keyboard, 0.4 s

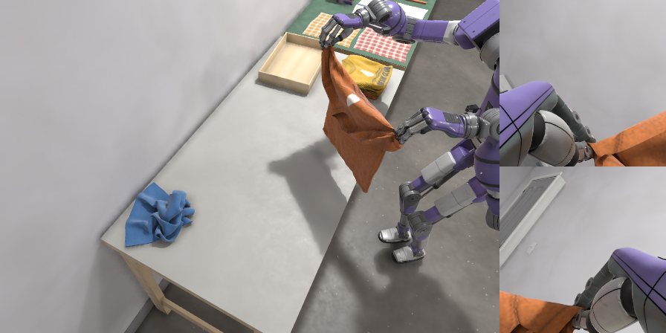R 258 669 1067, -64 71 -31, -64 -71 -31, 0, tips 14 41 124, 22 51 126, 5 51 125, -12 47 122. L 398 670 649, -70 71 5, 71 70 -5, 0, tips 14 -44 123, 23 -54 127, 5 -44 123, -13 -47 122. Base. Camera 1091, 0 78 63, 100 0 0

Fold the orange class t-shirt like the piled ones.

B -16 -59 2.9
